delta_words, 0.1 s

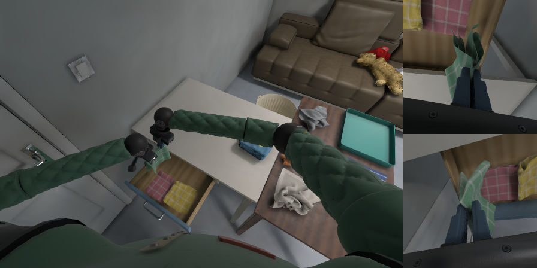R -209 771 493, -25 97 -6, 81 18 -55, 9. L -255 771 421, -4 97 26, -83 -17 53, 3. Base. Head 6 53. Camera 1688, 0 81 59, 100 0 0

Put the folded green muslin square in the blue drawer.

R left 18 down 15 near 13 tipaway 1 tipleft 2 close 3 L left 17 down 15 near 12 tipaway 1 ccw 1 tipleft 2 open 1 B500500500
